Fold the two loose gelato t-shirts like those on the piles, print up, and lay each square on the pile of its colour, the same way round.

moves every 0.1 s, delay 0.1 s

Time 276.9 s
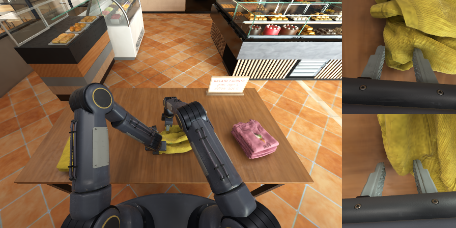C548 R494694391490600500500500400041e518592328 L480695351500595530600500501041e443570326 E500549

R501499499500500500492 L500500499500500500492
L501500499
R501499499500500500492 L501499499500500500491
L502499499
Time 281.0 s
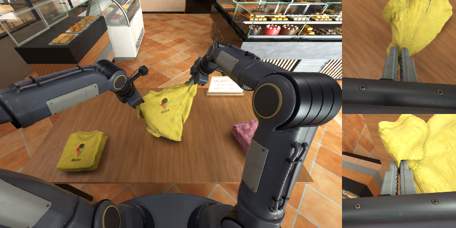C548 R527601398469582548492548413004e554539293 L466600365516586549552535422004e417538270 E500549

R515456487506500503500 L494455518509515506500
R513456486506500503500 L495454519509514507500
R512456484507501502500 L496453520510514508500e496504511
R510458484506501502500 L496455519510513507500e495505513
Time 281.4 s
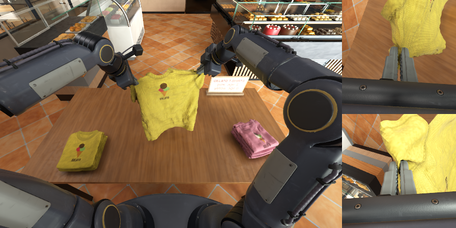C548 R533586393466577554490554416004e559536285 L464584373519581555534547418004e416539270 E500549

R509462484506501502500 L496460518509511506500
R508467486505500501500 L497465516508509506500
R506472487504500501500 L498470514507508505500
R504478489503500501500 L498475511505506504500
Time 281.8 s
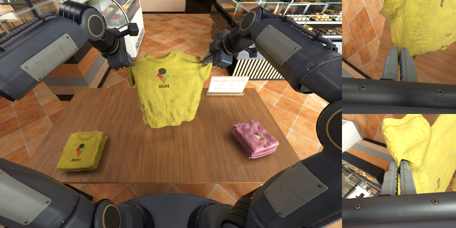C548 R536571387465572560488560421004e564534275 L463568380521576561516559421004e415541276 E500549

R503483491503501501500 L498481508504504503500
R503486493 L499486506503503503500
R502493496501500500500 L499492503502502502500
R501497498
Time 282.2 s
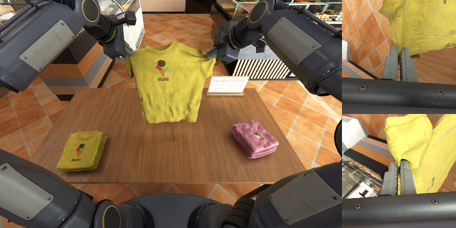C548 R537564384464569562487563423004e567533270 L462561384522574563509563423004e415542280 E500549

hold
hold
hold
hold
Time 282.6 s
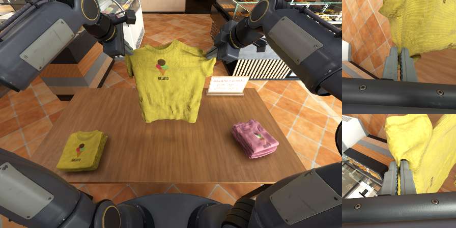C548 R537564384464569562487563423004e567533270 L462561384522574564509563423004e416542280 E500549

hold
hold
hold
hold
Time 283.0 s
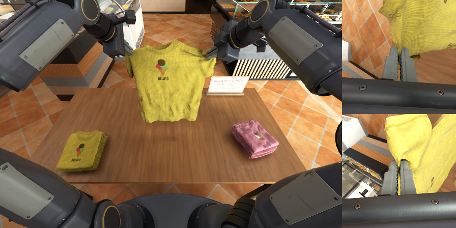C548 R537564384464569562487563423004e567533270 L462561384522574564509563423004e416542280 E500549

hold
hold
hold
hold
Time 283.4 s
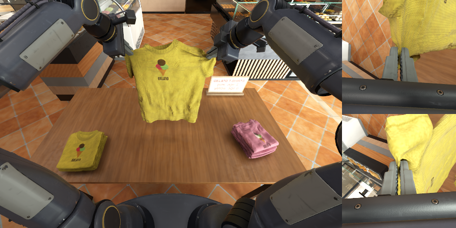C548 R537564384464569562487563423004e567533270 L462561384522574564509563423004e416542280 E500549

hold
hold
hold
hold
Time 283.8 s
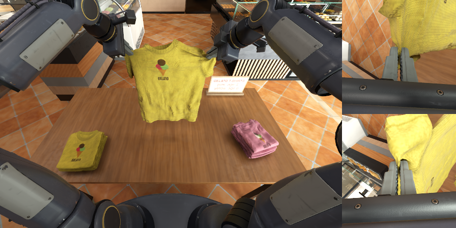C548 R537564384464569562487563423004e567533270 L462561384522574564509563423004e416542280 E500549

hold
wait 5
R502499505502501500500 L500499505502500500500
R502499513504501500500 L501499512504500500500
R503499522506501500500 L502500521506499500500
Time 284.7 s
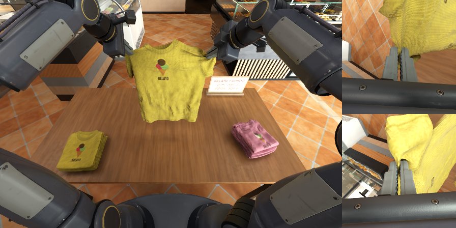C548 R537564385464569563487563424004e567533271 L462561385523573564509564424004e416542281 E500549

R503500528508502500500 L502500528508499500500
R504502536510502500500 L503500537510499500500
R504502542512502501500 L503502542512498500500
R504504546513503501500 L503505546513498500500
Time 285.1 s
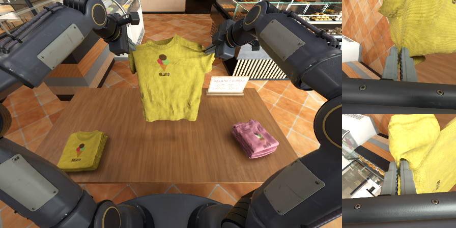C548 R538564397465562570486570431004e564534277 L463561397522567571510571430004e416544288 E500549

R505505547514503501500 L502505547514498500500
R504506548514503501500 L501506548514498500500
R503507547513503501500 L501507547514499500500
R502509546511503500500 L501508546512499500500
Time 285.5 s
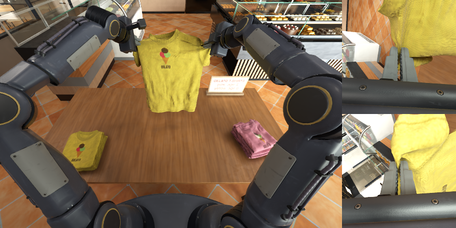C548 R539567416466548581482581445004e562539290 L464564416520553582512582444004e419549299 E500549

R501510545509502500500 L500509545509499499500e511525535
R500512545508501501500 L500511545508499499500e513529537
R500514545508501501500 L499514546508498500500e515531535
R501518542508502501500 L499518543509498500500
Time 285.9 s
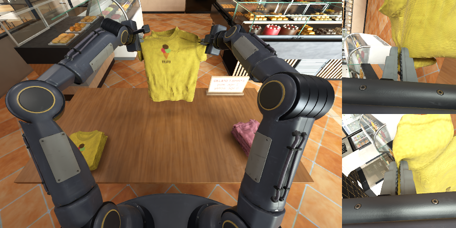C548 R540571435468537587481588456004e561548305 L465568435520541589513589456004e423559312 E500549

R501523535508502501500 L499523535509499500500
R500531516506502500500 L499530516507499500500
R501536496503501500500 L499536495503499500500
R501536478500500500500 L499537476499500500500
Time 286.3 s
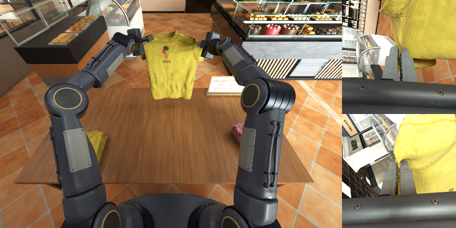C548 R540582449470529591479591464004e562560317 L465579449519532593514593465003e427568320 E500549

R501534470498500500500 L500535468497500500500
R500535466496500500500 L500537465496500500500
R500535465495499500500 L500537464495500500500
R501532466494499499500 L499534464494501500500e507480482
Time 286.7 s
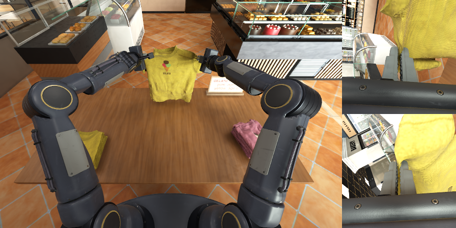C548 R540597439470530590479590463004e574558312 L465594439519534592514592463003e426558313 E500549

R501530465494499499500 L499532463494501501500e497488485
R499529464495499499500 L498532462494500501500e483496488
R500530461495499500500 L499532460494500500500e476501489
R500530461495499500500 L500531460495500500500e475503490
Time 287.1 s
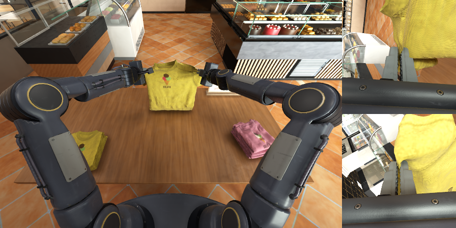C548 R540610426468538587481587455004e584558307 L464608425520542589512589455003e425552306 E500549

R501529462494499499500 L500530460495500500500
R500530461494499499500 L500530460495500500500
R500530461494499500500 L499531461494501500500
R501532461494499500500 L500532461493501501500
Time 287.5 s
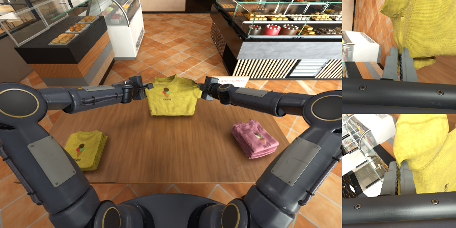C548 R540624408467545583482583447004e596560300 L465622407520549585513584448003e414554300 E500549

R501531463493499499500 L500531462492501501500
R500531462492499499500 L500532461492501501500
R499531462491498499500 L499532462492501500500
R500532462491498499500 L499532462491501500500
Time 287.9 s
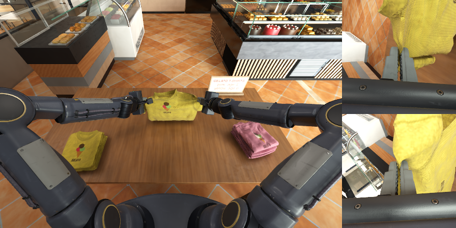C548 R540636395466552578483578440004e599561297 L465634393521557579511579440003e411554299 E500549

R501532462491499500500 L500532461491501500500
R501531463492499500500e510508497 L500532462491501501500
R500531463492498499500e510509498 L500532462491501501500
R500531463491498499500 L500532461491501500500
